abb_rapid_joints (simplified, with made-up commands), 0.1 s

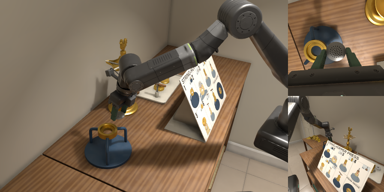R joints -48 61 55 -11 55 49, 605 452 970, 24 3 -97, 9 -100 -1, 51. Torso joints 540. Base. Camera 8 1045 1596, 53 -66 -54, -76 -65 4
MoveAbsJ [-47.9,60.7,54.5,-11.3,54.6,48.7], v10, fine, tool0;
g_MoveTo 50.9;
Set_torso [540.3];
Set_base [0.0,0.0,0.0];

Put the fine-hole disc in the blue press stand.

MoveAbsJ [-48.1,60.8,54.5,-11.7,54.9,49.0], v200, fine, tool0;
g_MoveTo 45.0;
Set_base [-4.4,34.4,0.0];
